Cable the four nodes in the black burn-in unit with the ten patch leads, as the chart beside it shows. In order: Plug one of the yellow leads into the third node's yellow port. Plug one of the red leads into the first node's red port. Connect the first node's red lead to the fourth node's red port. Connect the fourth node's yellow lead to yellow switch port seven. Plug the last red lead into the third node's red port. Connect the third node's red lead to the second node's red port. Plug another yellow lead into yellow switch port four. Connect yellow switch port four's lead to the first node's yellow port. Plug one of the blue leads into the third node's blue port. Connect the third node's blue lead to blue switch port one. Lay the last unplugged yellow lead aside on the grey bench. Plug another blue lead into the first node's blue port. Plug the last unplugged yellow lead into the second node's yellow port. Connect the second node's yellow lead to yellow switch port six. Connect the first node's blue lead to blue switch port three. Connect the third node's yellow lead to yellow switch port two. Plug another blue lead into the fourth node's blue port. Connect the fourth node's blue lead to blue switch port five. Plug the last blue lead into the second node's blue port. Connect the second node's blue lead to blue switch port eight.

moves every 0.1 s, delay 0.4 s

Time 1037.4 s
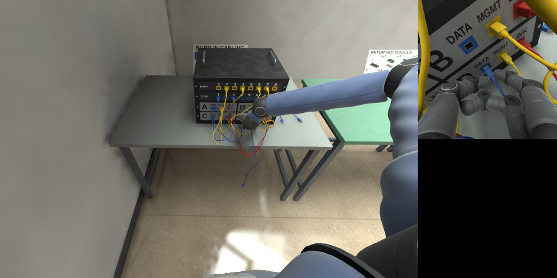C546 R558680454516563576577540450000t500495668i515522677m485475619e636561359 E486546

hold
hold
Rt500481506i500499500
Rt500486502i500501500
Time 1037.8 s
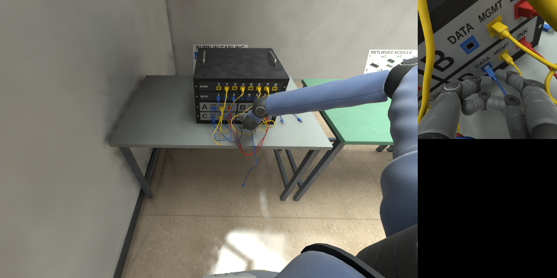C546 R558680454516563576577541450000t500498669i515525678m485475619e637561359 E486546

Rt500489500i500502500
Rt500489500i500504501
Rt500496498i500502500
Rt500499498
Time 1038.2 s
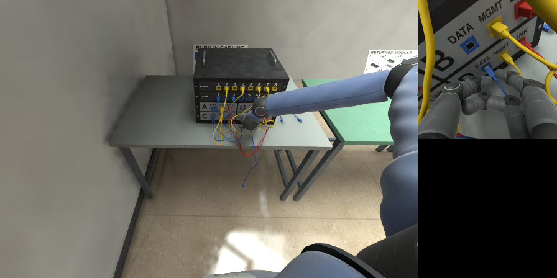C546 R558680454516563576577540450000t500497669i515524678m485475619e637561359 E486546

Rt500503498
Rt500503499
hold
hold
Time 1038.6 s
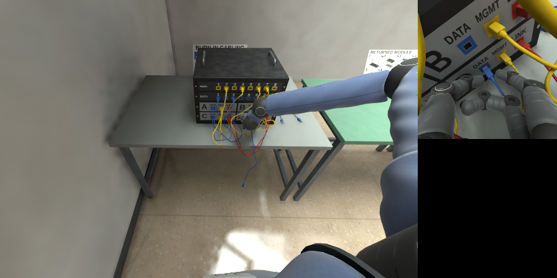C546 R558680454516563576577540450000t500481671i515527678m485475619e636562359 E486546

R499498497
R499498495
hold
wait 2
Rt500517496i500485497
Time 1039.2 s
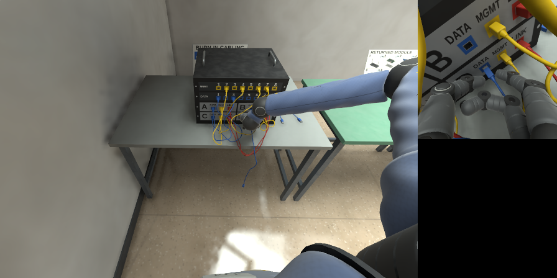C546 R558680454516563576577540450000t500485669i515527678m485475619e636562359 E486546

Ri500481493
Rt500513497i500482493
Rt500511495i500482492
Rt500515491i500482492
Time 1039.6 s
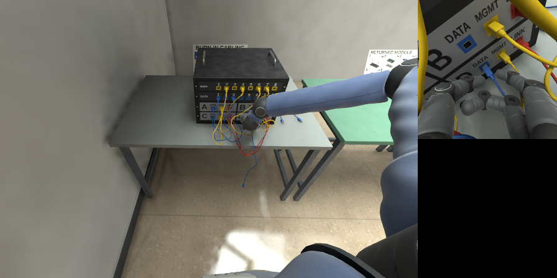C546 R558680453516563576577540450000t500485669i515526678m485475619e637562358 E486546

Rt500518490
Rt500519489
Rt500519489
hold
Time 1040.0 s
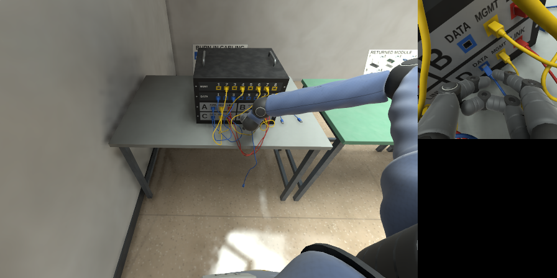C546 R558680453517563576577540450000t500495668i515519676m485475619e637562359 E486546

hold
R499498501
R498498503
R498498503
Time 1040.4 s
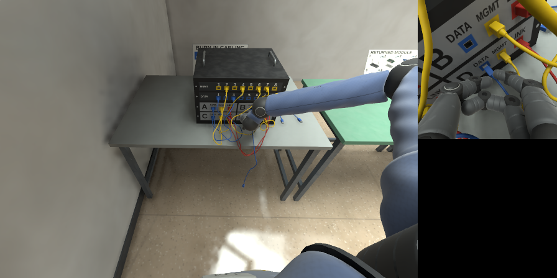C546 R558680453516563576577540450000t500499668i515521676m485475619e637562359 E486546

hold
hold
R499498505
R498498507
R499498507t500499498
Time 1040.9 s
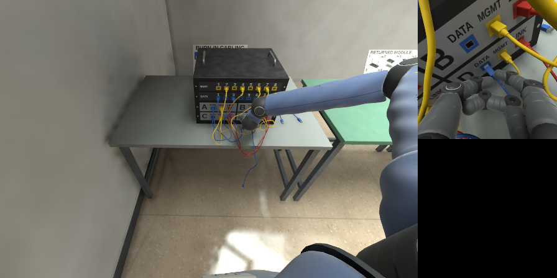C546 R557680454517563576577540450000t500501668i515523676m485476619e636562359 E486546

R499498507t500494499
Rt500490500
Rt500492500
Rt500498497
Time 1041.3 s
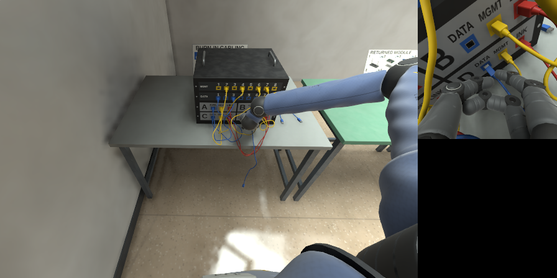C546 R557680454517564575576540449000t500503667i515524676m485476620e635562360 E486546

R498497505t500509494
R499496506
R499497507501499500500
hold
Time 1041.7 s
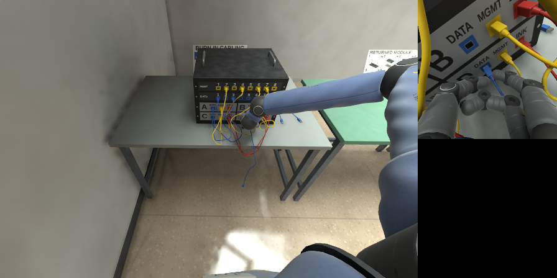C546 R557680455517564575576540449000t500492667i515518673m485475619e635562360 E486546

hold
hold
R499497505
R500496506
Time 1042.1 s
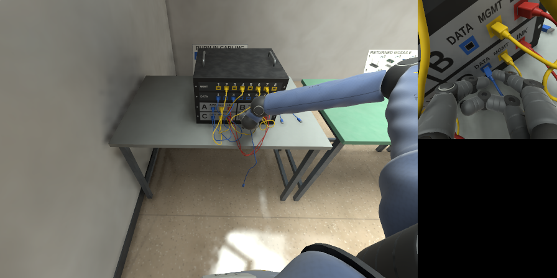C546 R557680455517563576576540449000t500493666i515519673m485475619e635562360 E486546

hold
hold
hold
R500497499e503496500
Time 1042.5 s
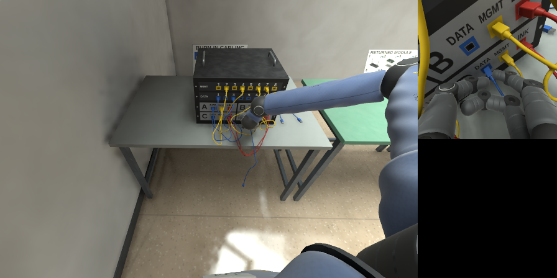C546 R558680456517563576576540449000t500493666i515519673m485475619e635562360 E486546

R502497494
R502497494
hold
R499497497
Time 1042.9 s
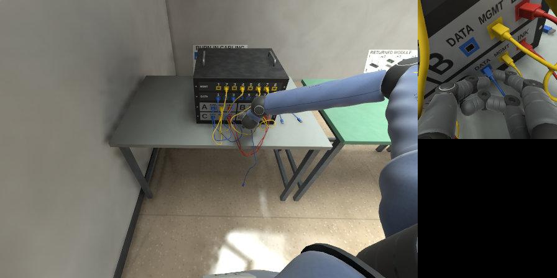C546 R558680456517563576576540449000t500494666i515519674m485475619e635562360 E486546

R499497497
Rt500493500i500508499
Rt500486503i500511500
Rt500487504i500515503
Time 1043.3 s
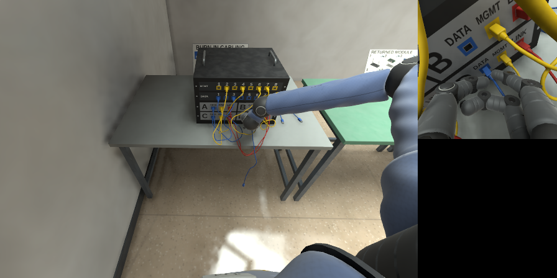C546 R559679454517563576577540450000t500493667i515517675m485475619e636561358 E486546

Rt500497502i500518504
Rt500504500i500512503
Ri500507502
Rt500503500i500501501
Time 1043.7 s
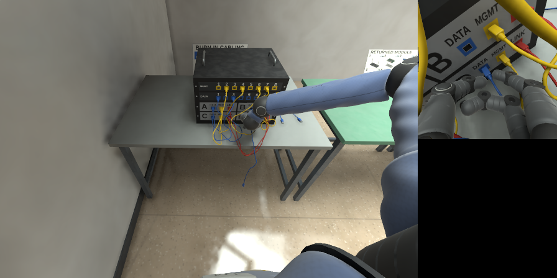C546 R559679454517563576577540450000t500484668i515522674m485475619e637561359 E486546

hold
hold
hold
R499493492
R499488483
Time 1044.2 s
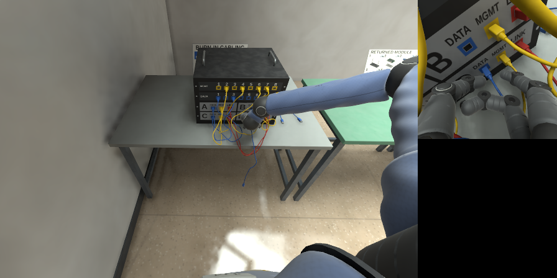C546 R559679454517563576577540450000t500487668i515535678m485475619e637561359 E486546

R499483472
R498481464
R499485467e509497493
R498492482
hold
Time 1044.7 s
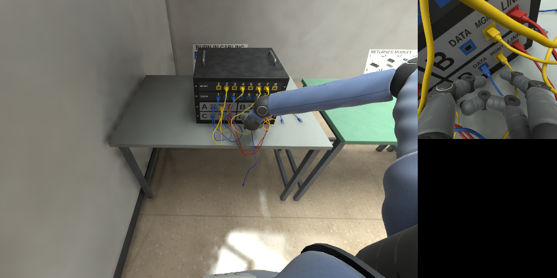C546 R558676449516563576577540450000t500487668i515534678m485475619e638560357 E486546

hold
hold
hold
hold
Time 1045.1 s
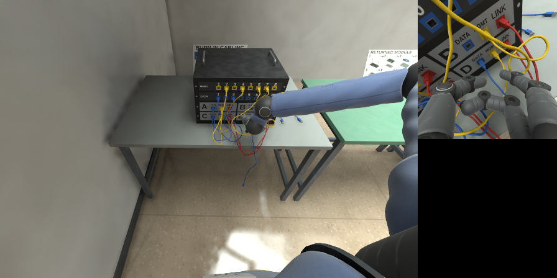C546 R558671439516563576577541450000t500487668i515534678m485475619e642559355 E486546

R499495489
R499492478
R499489464
R499488455e506501496
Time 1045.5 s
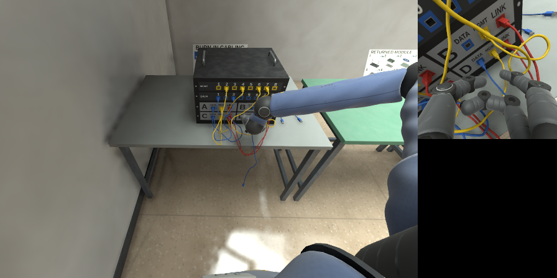C546 R558672439517563576577540450000t500487668i515534678m485475619e642559355 E486546

R498487450e502502499
R497486453e496502504
R497489462e491501509
R498493472e486495513
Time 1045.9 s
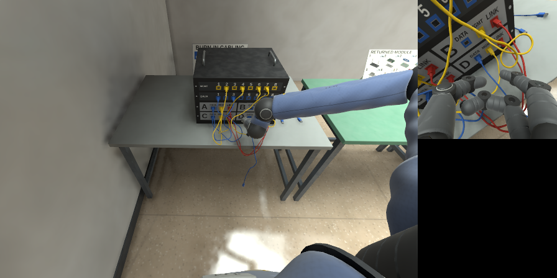C546 R558669428516563576577540450000t500487668i515534678m485475619e644559353 E486546

R499496485500501499500e489495510
Re495498505
hold
hold
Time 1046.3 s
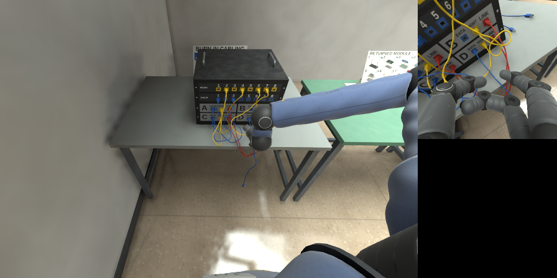C546 R558666411516563576577541451000t500487668i515534678m485475619e643561354 E486546

R498498498t500491501i500496501
hold
Ri500497500
Rt500497500
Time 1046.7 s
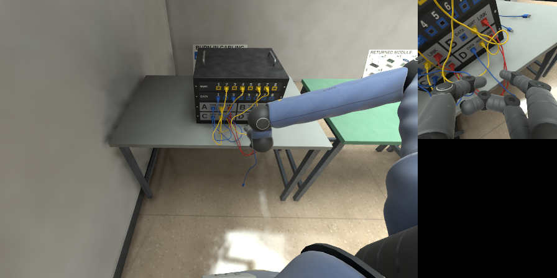C546 R558664409516563576577540450000t500487668i515534678m485475619e640558356 E486546

hold
hold
hold
hold
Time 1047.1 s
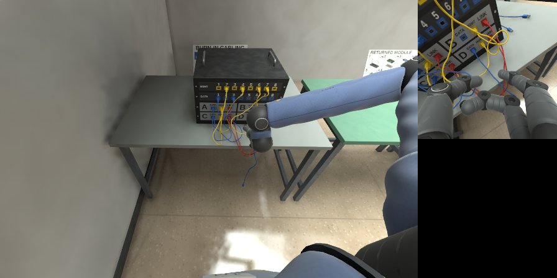C546 R558664409517563576577540450003t500478669i515531678m485475619e639558357 E486546

hold
hold
hold
R498498496
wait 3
R498499495498502504500
R498501492496505508500
R499503488494509514500
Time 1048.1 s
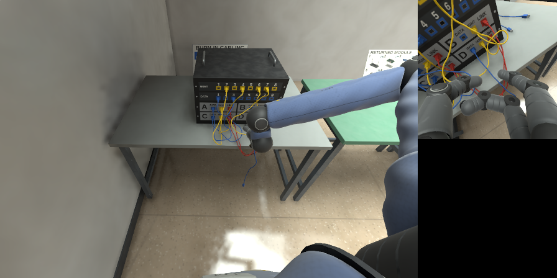C546 R558664408517563576577540450003t500478669i515531678m485475619e639558357 E486546

R498505485493511519500e532501472
R498507483494513523500e538504465
R498509482495515525500e539507461
R498510484495517525500e535509463
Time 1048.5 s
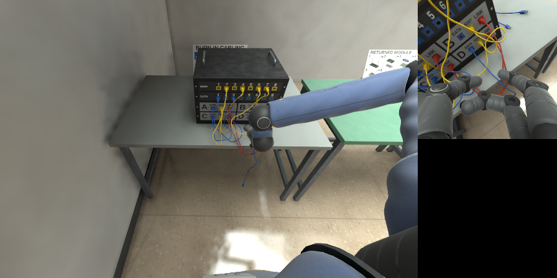C546 R558665407516566574572543446003t500478669i515531678m485475619e641558355 E486546

R497514485495518525500e532512465
R497517486496519525500e528512467
R497518488497520525500
R497520489497520523500
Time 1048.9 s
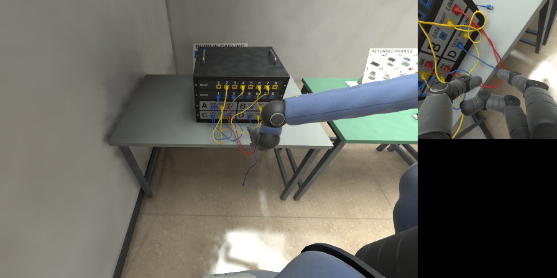C546 R557667401508575565545556430003t500478669i515531678m485475619e653558345 E486546

R497522491497521523500
R497523492498522523500
R497525493499522522500
R497528493500523521500
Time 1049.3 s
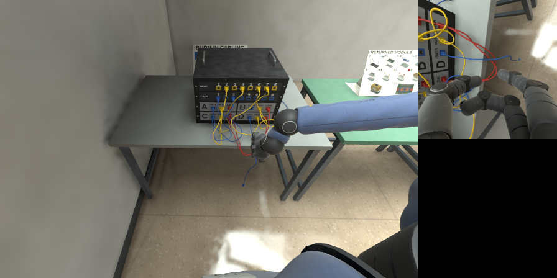C546 R556676395498580560502560420003t500478669i515531678m485475619e661563335 E486546

R496530494500524519500
R496532494500525518500e496519501
R496534494500526518500e493520504
R496536495499526517500
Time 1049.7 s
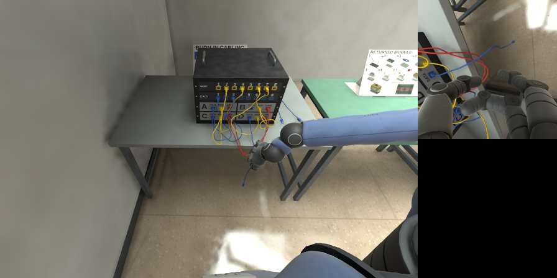C546 R555685393493581559463552423003t500478669i515531678m485475619e665570329 E486546

R495538494499526517500
R496540495500526517500
R496541496501526516500e486531505
R496544497501527516500e483534506
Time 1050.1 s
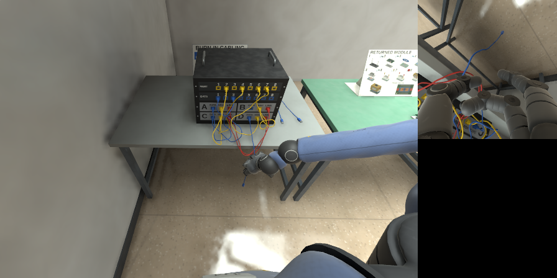C546 R554701391494579561422534448003t500478669i515531678m485475619e663579330 E486546

R495546497502527516500e481537505
R495548497503526515500e480539503
R495550498503526515500e477542501
R495552498504526515500e475544500
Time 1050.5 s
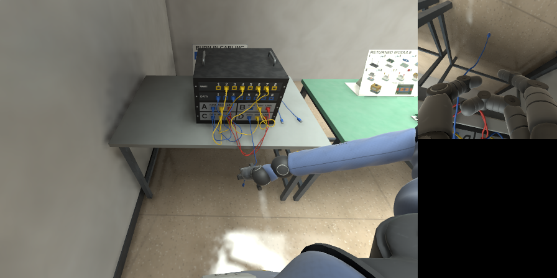C546 R552718389498579562402512482003t500478669i515531678m485475619e657591333 E486546

R495554499506526514500e471547499
R495558503508526513500e464550499
R496561507509524511500e458552498
R498561510509521507500e455551496
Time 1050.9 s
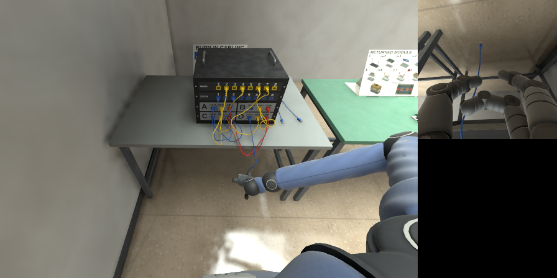C546 R551739389506577563403489522003t500478669i515531678m485475619e648608334 E486546

R499561513509519505500e453551493
R504555517507514503500e459544490
R510545520505509502500e470533489
R512532519503505501500
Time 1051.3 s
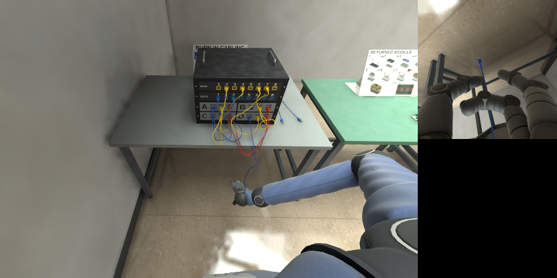C546 R549764391516573566422469554003t500478669i515531678m485475619e634629334 E486546

R510519514
R506508508
hold
R499498500
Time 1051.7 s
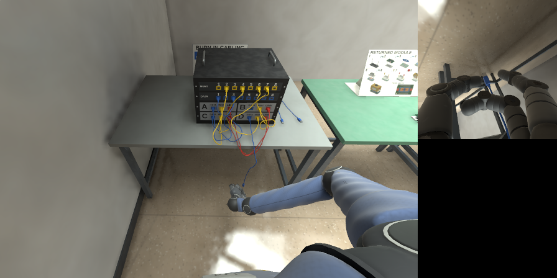C546 R552788398527568568437458566003t500478669i515531678m485475619e617647330 E486546

hold
hold
hold
R500498501
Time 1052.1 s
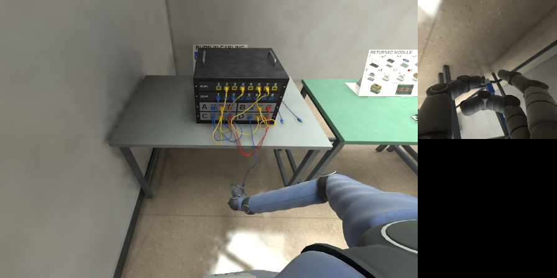C546 R555794402528567569438458566003t500478669i515531678m485475619e615651328 E486546

R501498502
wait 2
R504494500499500501500
R508489501497501502500
R510486502497501503500
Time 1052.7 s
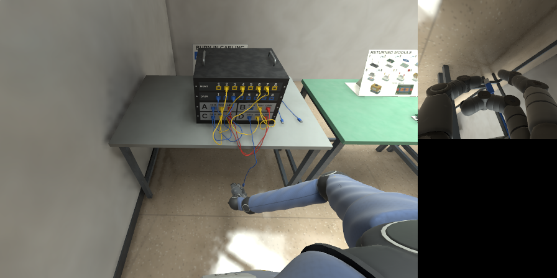C546 R555794403528567569438458566003t500478669i515531678m485475619e615650328 E486546

R508487501497501503500
R505492500
hold
hold
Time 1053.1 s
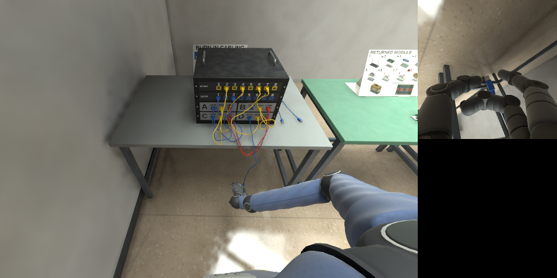C546 R557792403527569567439458568003t500478669i515531678m485475619e618649327 E486546

R500498500
hold
hold
R503498503501499499500
R506498507502498498500
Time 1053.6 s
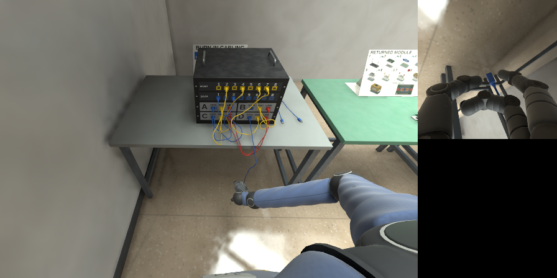C546 R559789403526572565441459569003t500478669i515531678m485475619e623647326 E486546

R508499509503497499500
R507499508502497499500
R505498505
hold
R500498499501500500500
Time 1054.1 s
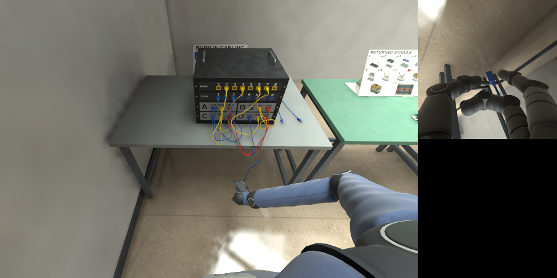C546 R560789405526570566439459568003t500478669i515531678m485475619e623646327 E486546

hold
hold
hold
Rt500517498i500490501
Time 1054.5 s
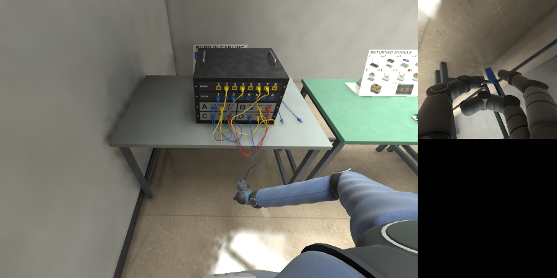C546 R562789408525569568437458566003t500478669i515531678m485475619e623645327 E486546

Ri500481494
Rt500517497i500481494
Rt500510498i500482493
Rt500516492i500482492
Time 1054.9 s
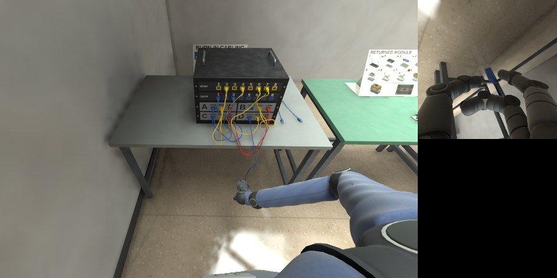C546 R562789408525568569437457565002t500478669i515531678m485475619e623645328 E486546

Rt500521488
Rt500522488
Rt500521488
Rt500520488
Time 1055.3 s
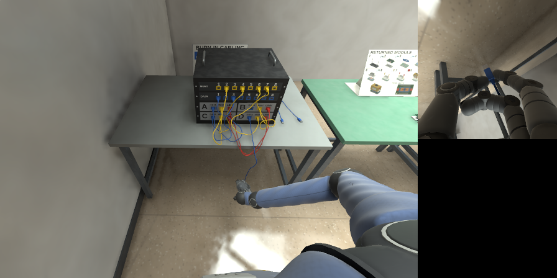C546 R562789408525568569437457565000t500493669i515520676m485475619e623645328 E486546

Rt500518489
hold
hold
R498489495499498499500e506492504
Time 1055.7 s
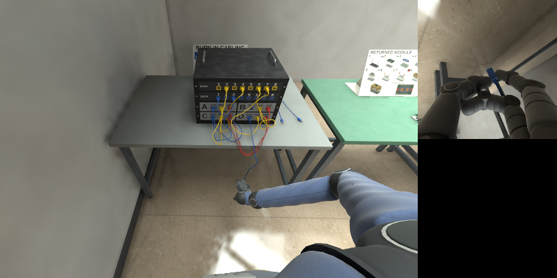C546 R562789408525568569437457565000t500498669i515524676m485475619e623645328 E486546

R495478491498495498500
R493465488496491497500
R490456483495489496500
R490449481495488496500e530465505
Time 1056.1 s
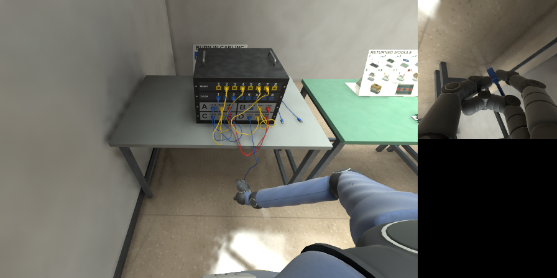C546 R562788407525569568437458565000t500499669i515525676m485475619e623645328 E486546

R489448480495487495500e528464505
R490448482494486494500e527465502
R490447483494485493500
R491446485495483492500
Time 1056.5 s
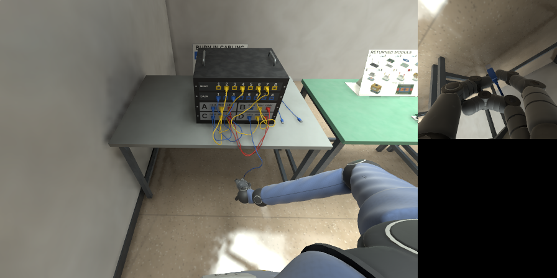C546 R559773401519572567427464558000t500499669i515525676m485476619e632635330 E486546

R492446486495481490500
R494447489495480489500e522466499
R495447493496479488500
R497451497497477486500
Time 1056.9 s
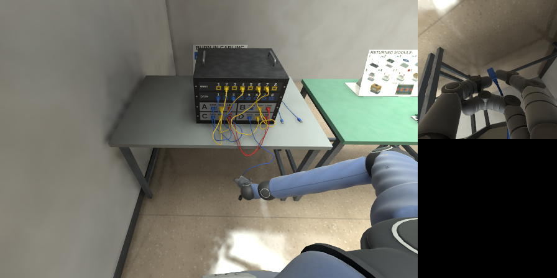C546 R554751393511575565413476543000t500499669i515525676m485476619e643620331 E486546

R498456499498477486500
R499457501499477486500e514469499
R500458502500477487500e513468498
R500459503500477487500
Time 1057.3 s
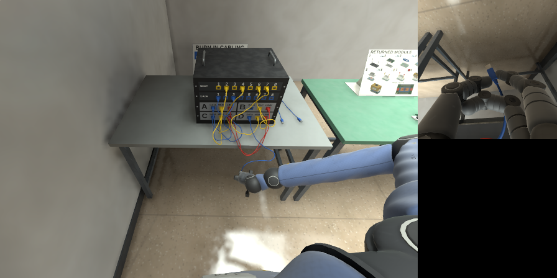C546 R552729389505578563402493516000t500499669i515525676m485476619e653605331 E486546

R500460503500477486500
R500459504500477486500
R500460504500477487500
R500460504501477486500e511474494
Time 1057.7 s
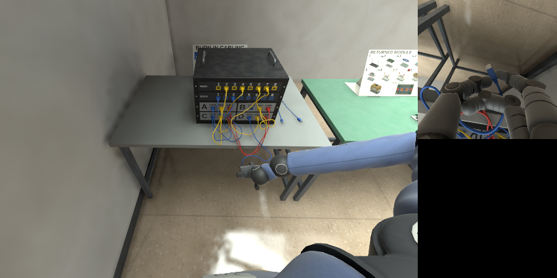C546 R552712390498578563402513482000t500499669i515525676m485476619e659593330 E486546

R499460504501478486500
R499461506501478486500
R499462506501478485500
R499463507501479485500
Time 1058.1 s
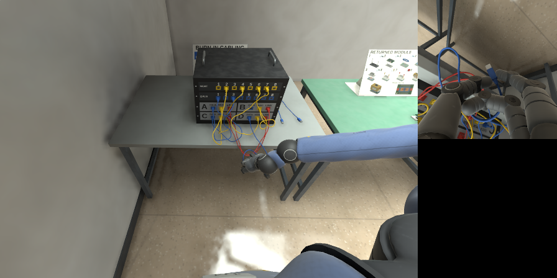C546 R552695391492579561419531451000t500499669i515525676m485476619e664582327 E486546

R499463508501479484500
R499464509501480483500e496480509
R498465509501481482500
R498465509502481482500
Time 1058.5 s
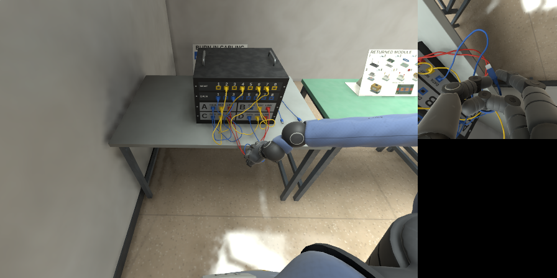C546 R552679394488579560447546429000t500499669i515525676m485476619e667572326 E486546

R498467510502481482500
R498468511502481482500
R497471512502481481500
R497474512501482481500
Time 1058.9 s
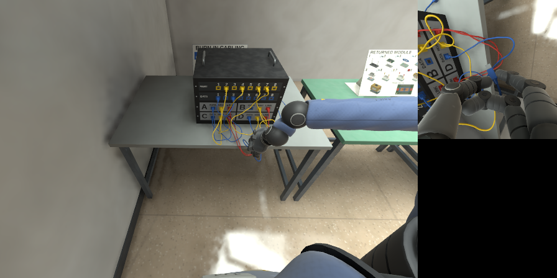C546 R552665398490581558483556419000t500499669i515525676m485476619e666565329 E486546

R496475513500482481500
R495477514501482480500e483485521
R495479514501482479500e478476524
R495482518502484480500e476470524
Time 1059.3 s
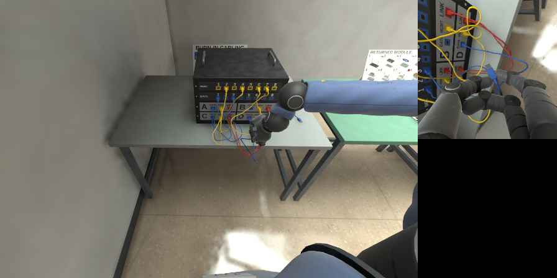C546 R552653403494581558522558422000t500499669i515525677m485476619e662559334 E486546

R496483524502484480500e477468521
R496486533502483480500e480476517
R497491540502484481500e483489514
R499497540502488486500e489499509
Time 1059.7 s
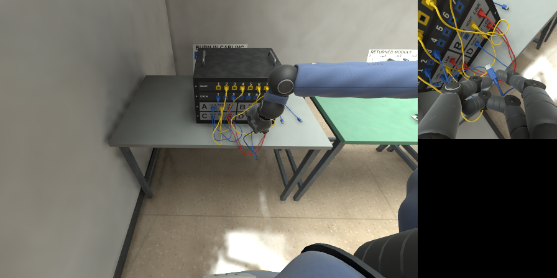C546 R551644409501581559558547433000t500499669i515525677m485476619e655551343 E486546

R500500536502493492500
R499502529
R499502522501499499500
R499501512
